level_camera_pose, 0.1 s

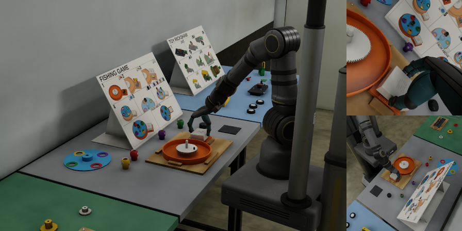R 102 715 1666, 6 100 -3, -89 7 46, 49, tips 12 8 104, 20 70 105, 5 70 105. Base. Camera 761, 0 36 93, 100 0 0
R525679666506600497411507546049t500500500i500500500m500500500 B500500500

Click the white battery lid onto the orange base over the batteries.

R525679667507600497412507546034t502528494i499485498m500486497
